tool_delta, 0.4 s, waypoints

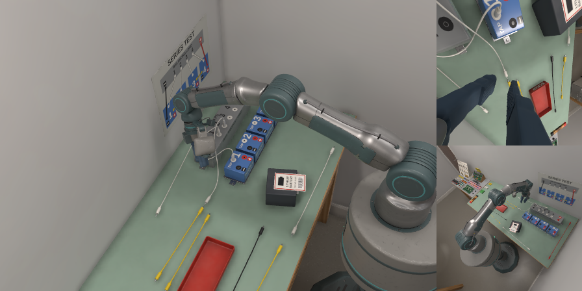R -142 1284 1055, 14 93 -34, 40 -37 -84, 26. Camera 1447, -5 75 66, 100 7 0

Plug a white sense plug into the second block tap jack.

R481497580501525441500
